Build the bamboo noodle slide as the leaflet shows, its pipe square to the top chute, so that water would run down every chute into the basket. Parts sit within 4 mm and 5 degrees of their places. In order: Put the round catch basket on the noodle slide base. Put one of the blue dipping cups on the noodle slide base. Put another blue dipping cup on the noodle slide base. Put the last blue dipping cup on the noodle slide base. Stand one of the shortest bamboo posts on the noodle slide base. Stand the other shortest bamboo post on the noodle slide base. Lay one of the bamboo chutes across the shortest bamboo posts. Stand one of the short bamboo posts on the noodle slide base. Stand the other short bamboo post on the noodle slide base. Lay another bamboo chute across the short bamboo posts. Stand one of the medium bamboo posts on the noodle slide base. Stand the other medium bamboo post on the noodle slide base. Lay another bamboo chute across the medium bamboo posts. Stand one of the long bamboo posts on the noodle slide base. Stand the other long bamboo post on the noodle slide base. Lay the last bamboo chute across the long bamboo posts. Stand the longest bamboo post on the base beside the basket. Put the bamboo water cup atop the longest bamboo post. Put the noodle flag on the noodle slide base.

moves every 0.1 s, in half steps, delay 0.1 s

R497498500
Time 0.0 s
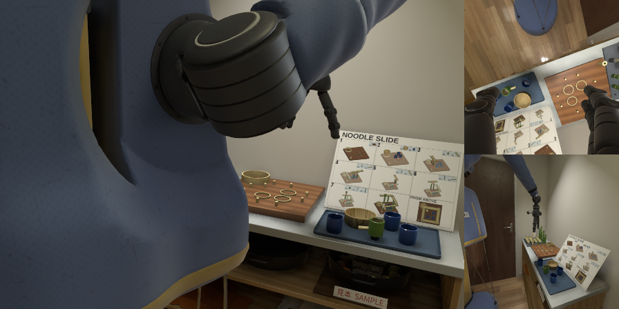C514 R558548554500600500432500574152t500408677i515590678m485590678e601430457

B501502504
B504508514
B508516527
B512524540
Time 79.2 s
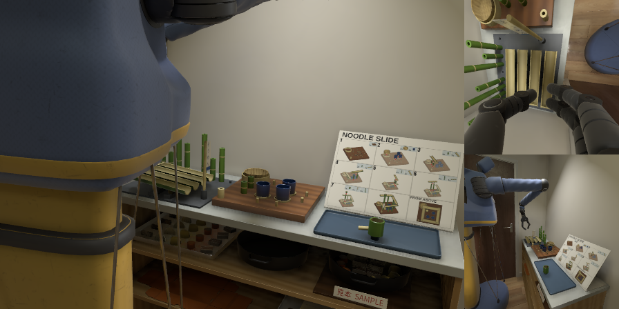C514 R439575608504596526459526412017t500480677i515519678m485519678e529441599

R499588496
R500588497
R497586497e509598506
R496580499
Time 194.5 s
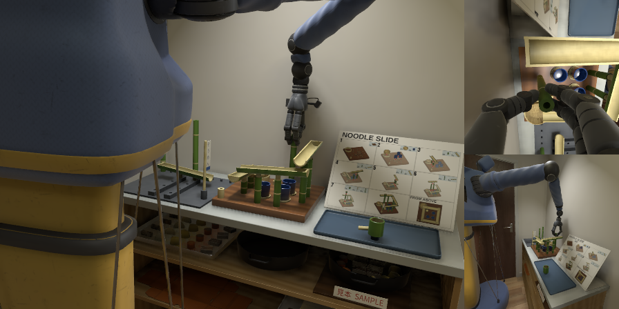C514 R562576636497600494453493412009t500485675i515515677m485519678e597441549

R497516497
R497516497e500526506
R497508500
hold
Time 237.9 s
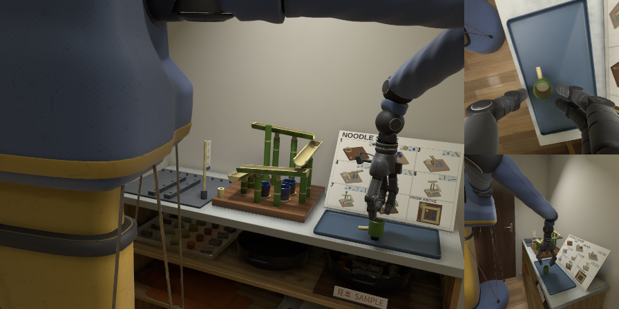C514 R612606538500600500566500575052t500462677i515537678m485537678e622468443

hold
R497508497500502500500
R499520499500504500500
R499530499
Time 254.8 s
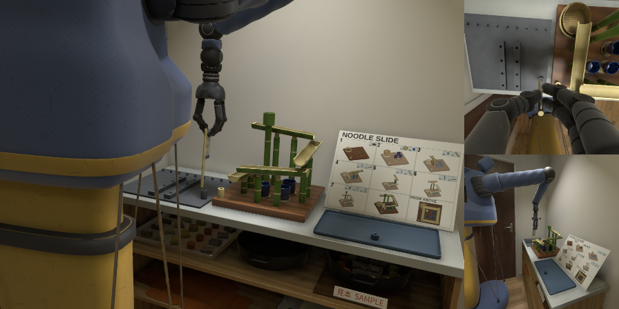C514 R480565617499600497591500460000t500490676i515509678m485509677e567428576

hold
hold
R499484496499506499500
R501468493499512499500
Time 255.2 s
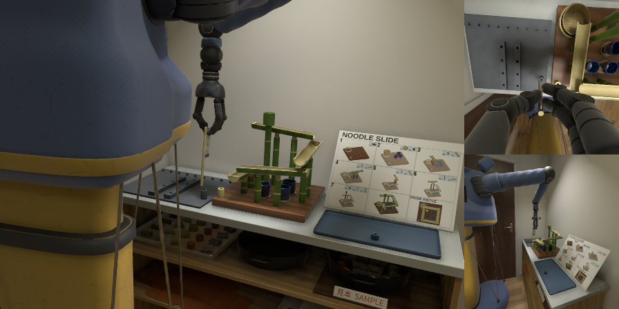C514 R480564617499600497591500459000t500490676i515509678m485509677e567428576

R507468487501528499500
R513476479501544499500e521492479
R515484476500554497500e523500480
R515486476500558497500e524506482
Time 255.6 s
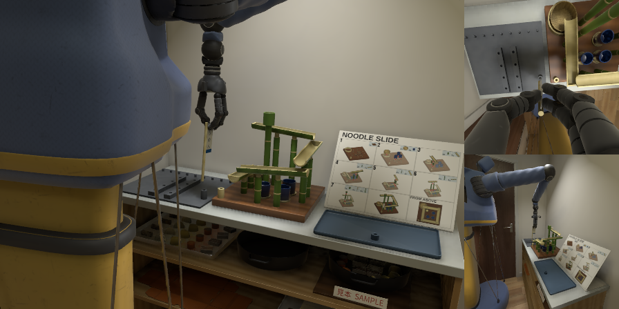C514 R482559614499600498579499438000t500490676i515509678m485509677e571425572

R515490476500560497500e527512482
R515490476500558497500e524508482
R514492474499558496500e521508484
R517488474499558496500e524508482
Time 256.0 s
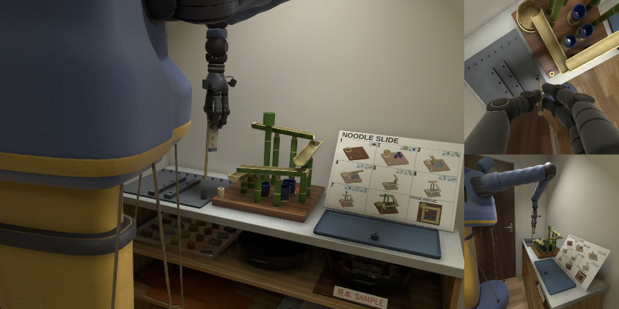C514 R486557609500600498545498411000t500490676i515509678m485509677e575427568

R517490474497558497500e527506479
R515490476499558499500e524506479
R515490476499558496500e525508480
R515490476499560496500e523506480
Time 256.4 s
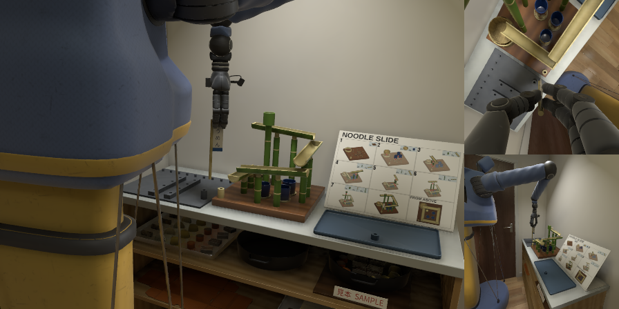C514 R490555604501600497502497400000t500490676i515509678m485509677e580427564

R514492477497556497500e523506480
R513494479499548499500e524510479
R507508484499532499500e517516489
R503520492499516499500e507520499
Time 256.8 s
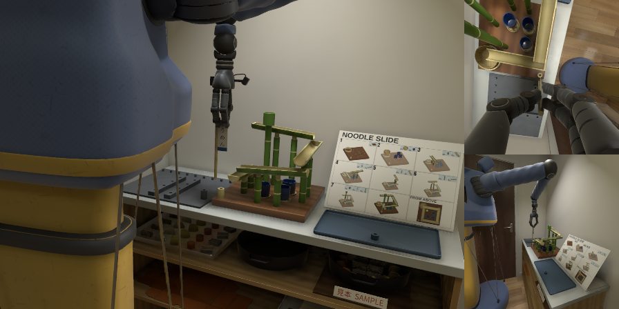C514 R494554599501600496465496406000t500490676i515509678m485509677e584429560

R499520499e503516503
R496514499
R496506499
R497502497
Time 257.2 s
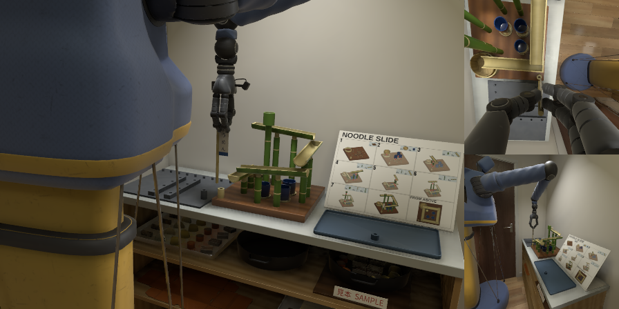C514 R494559599501600495461495408000t500490676i515509678m485509677e583431562

R497500497
hold
hold
hold
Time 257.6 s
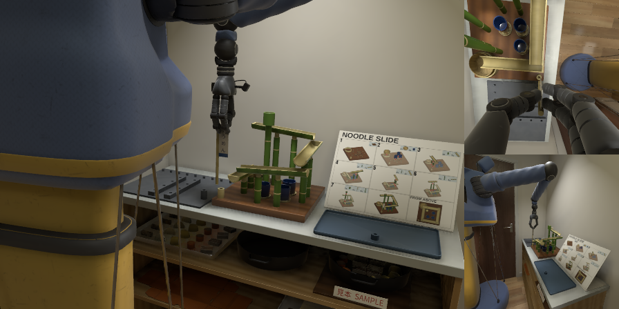C514 R494559599501600495461496408000t500490676i515509678m485509677e583431562

R504502496
R511506491
R514506491503500500500
R513504493
R507502493
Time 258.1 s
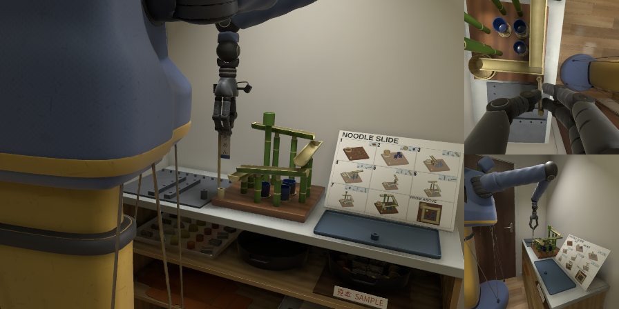C514 R497561598501600496461496408000t500490676i515509678m485509677e586433559

R501502496
R499502499
R497504497
R497506497
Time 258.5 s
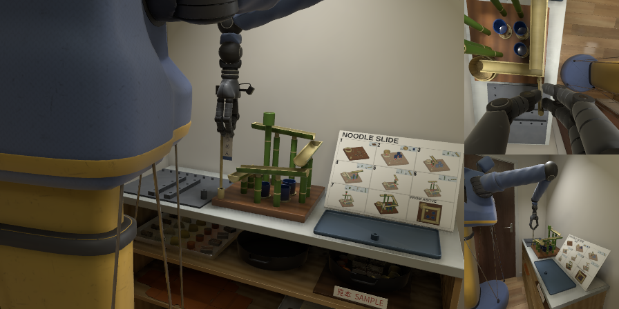C514 R498562598501600496461497408000t500490676i515509678m485509677e587434559

R497508497
R499514499
R499520499
R496524499
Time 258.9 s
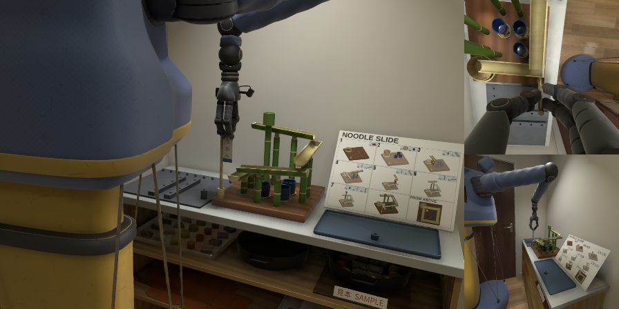C514 R498565597501600496461496408000t500490676i515509678m485509677e587436560

R496522499
R499522499
R499522499e500514503
hold
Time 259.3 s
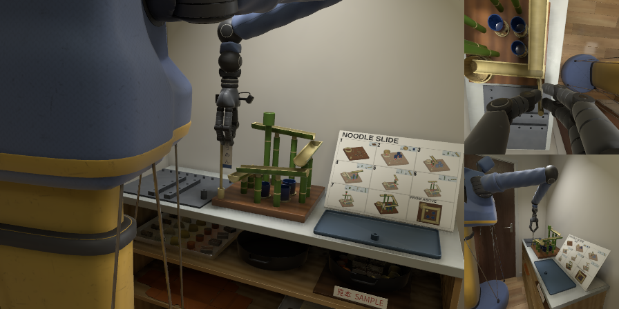C514 R498570597501600496461496408000t500490676i515509678m485509677e586439561

R496500499
hold
hold
Rt500510496i500491496m500494498
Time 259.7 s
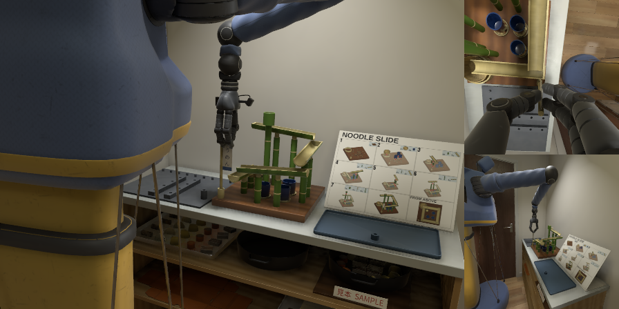C514 R498571598501600496461497408000t500490676i515509678m485510678e586439561

Rt500503499i500497499m500498500
Rt500499500i500501500m500501500
Rt500498500i500502500m500502500
Rt500497500i500503500m500503500
Rt500496500i500504500m500504500
Rt500492500i500508500m500508500
Rm500506500
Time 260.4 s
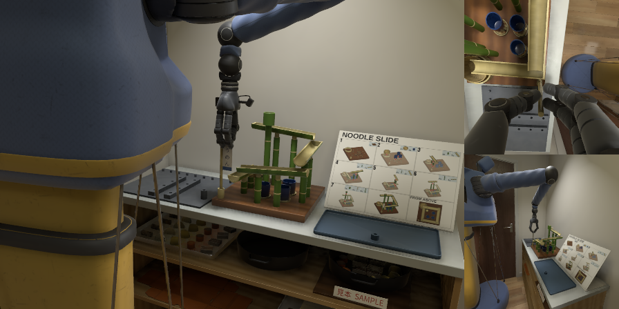C514 R498571598501600496461497408005t500485676i515513678m485514677e586439561

hold
Rt500498500
R499496499i500501500m500501500
R499484499
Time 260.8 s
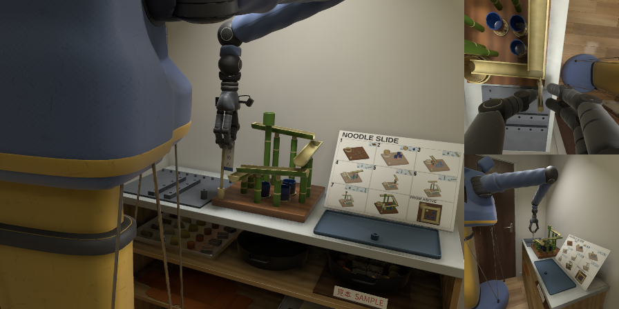C514 R498571597501600496461497408017t500480676i515519678m485519678e586439561

R497468497
R494454494
R491442489t500495500i500505500m500505500
R483428469t500487500i500513500m500513500e506458480
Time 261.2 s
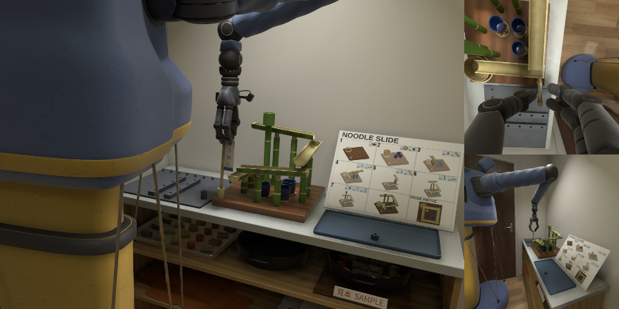C514 R498564597501600496461497408017t500479676i515519678m485519678e587434559

R474420449t500485500i500515500m500515500e501450479
R471420441e503450477
R473426442i500506500e504452476
R480442455e496446479
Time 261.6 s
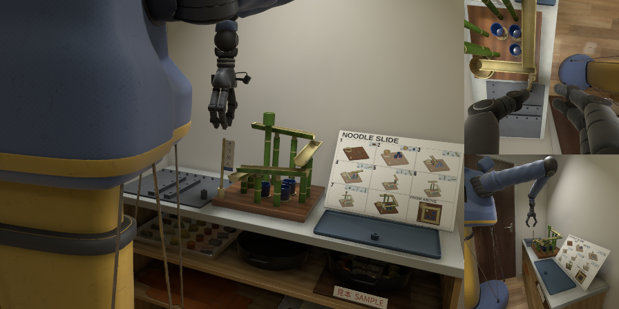C514 R493548587501600497461497408047t500464676i515534678m485534678e587423554

R484462470e489444483
R491480486e491466489
hold
hold
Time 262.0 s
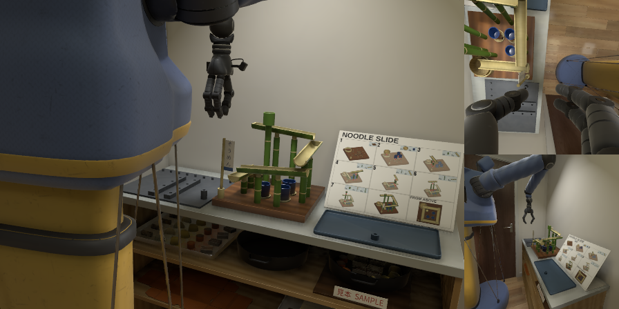C514 R491541581501600496461497408049t500463676i515535678m485535678e584414553

hold
hold
hold
hold
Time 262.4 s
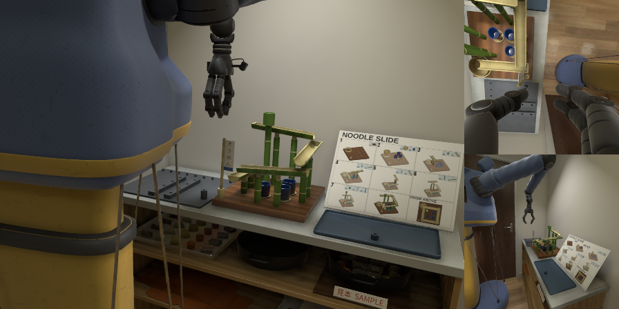C514 R491541582501600496461497408049t500463676i515535678m485535678e584414553

hold
hold
hold
hold
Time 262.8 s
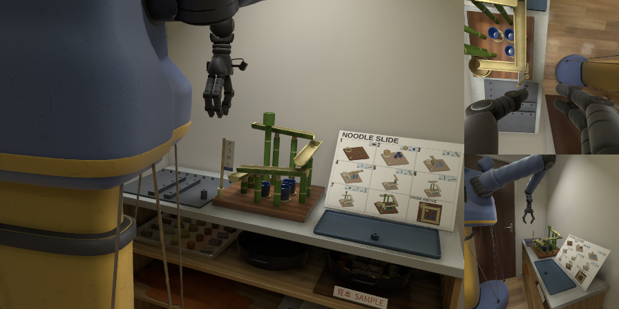C514 R491541581501600496461497408049t500463676i515535678m485535678e584414553

hold
hold
hold
hold
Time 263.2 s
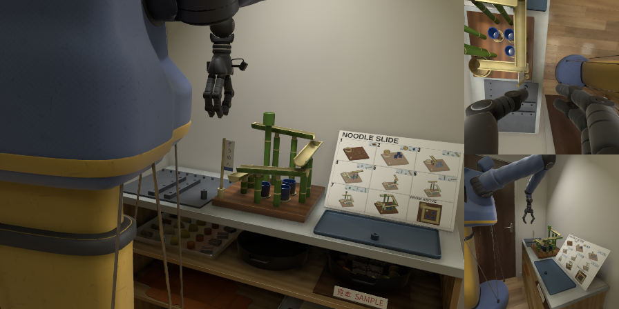C514 R491541582501600496461497408049t500463676i515535678m485535678e584414553

done
